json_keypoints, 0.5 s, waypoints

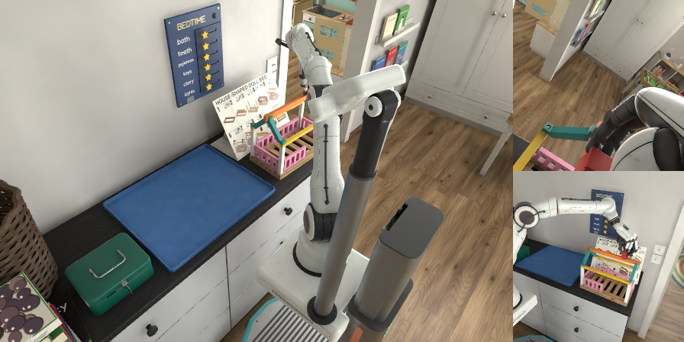R 516 -539 334, 2 -1 -100, -7 -100 1, 24, tips 21 45 176, 34 90 178, 9 90 177, -15 61 80, -31 60 72. Base. Camera -237 675 1086, 49 -57 -67, -75 -66 2
{"arm": {"points": [512.9, -538.0, 453.5, 517.3, -517.1, 333.4, 514.1, -560.8, 333.7], "thumb": [20.8, 44.8, 176.2], "index": [33.6, 89.7, 177.8], "middle": [9.1, 90.3, 177.3], "ring": [-14.6, 60.9, 79.6], "little": [-31.3, 59.6, 71.9]}, "base": [0.0, 0.0, 0.000]}

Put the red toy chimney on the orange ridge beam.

{"arm": {"points": [513.1, -538.3, 446.8, 516.9, -524.7, 326.7, 514.8, -553.5, 326.9], "thumb": [23.4, 73.9, 166.2], "index": [31.4, 74.1, 172.9], "middle": [8.0, 76.8, 171.8], "ring": [-14.9, 61.3, 79.4], "little": [-30.7, 59.6, 71.9]}, "base": [0.7, 0.4, -0.001]}
